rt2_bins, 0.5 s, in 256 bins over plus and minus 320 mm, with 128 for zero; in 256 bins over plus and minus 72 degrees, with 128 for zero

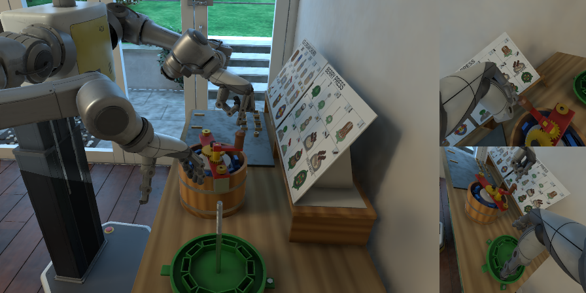R 461 -408 1057, 0 0 -100, 68 73 0, 104, tips 9 -10 133, 25 112 135, 6 113 135, -11 113 131. L 586 -140 1091, 16 -7 -98, -98 7 -17, 0, tips 22 -48 87, 19 -47 133, 6 -47 80, -11 -43 71. Base. Camera 637 -931 1463, -11 86 -50, 99 14 2

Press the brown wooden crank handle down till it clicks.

0 128 128 128 128 128 128 0 128 128 128 128 128 128 128 128 128 128 128 128 129 126 130 133 150 163 255 128 128 128 128 126 129 128 128 128 128 128 128 128 128 128
